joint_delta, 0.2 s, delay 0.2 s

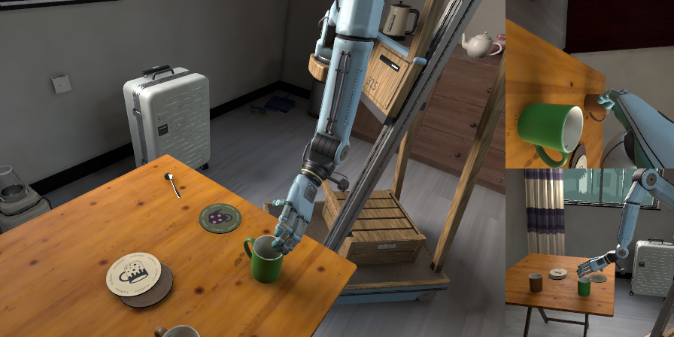R joints -73 58 -1 115 30 -48 -60, 496 492 764, 67 -4 -74, 6 100 0, 96, tips 15 -31 111, 21 124 111, 4 125 113, -13 126 109, -29 121 88. Torso joints 647. Camera 649 1048 1338, -12 -81 -58, -99 11 6

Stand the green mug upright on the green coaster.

R469534501457511499477500t500500500i500500500m500500500r500500500l500500500
